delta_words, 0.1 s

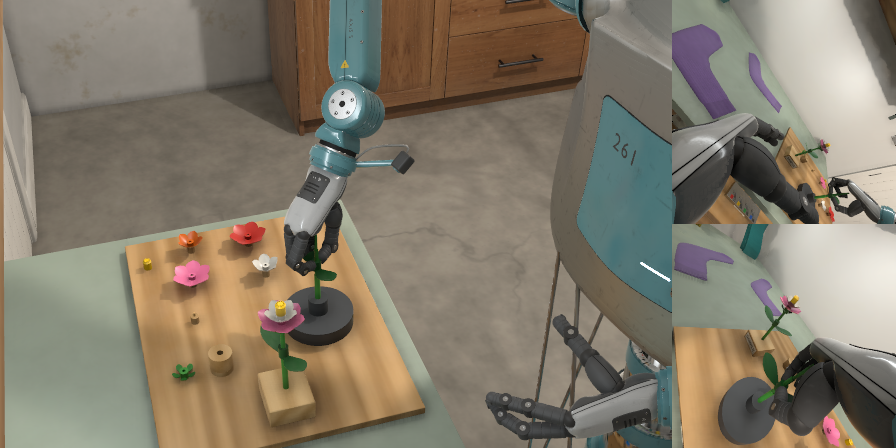R -40 813 943, 0 100 -7, -65 -5 -76, 1, tips 17 34 106, 18 57 108, 7 44 67. L 206 745 699, -68 -2 73, 68 -40 62, 96, tips 15 12 123, 21 -106 124, 4 -106 125. Camera 924, -1 62 79, 100 1 0

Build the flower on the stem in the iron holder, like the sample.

R down 8 close 1t500501499i500497498m500500500 L right 0
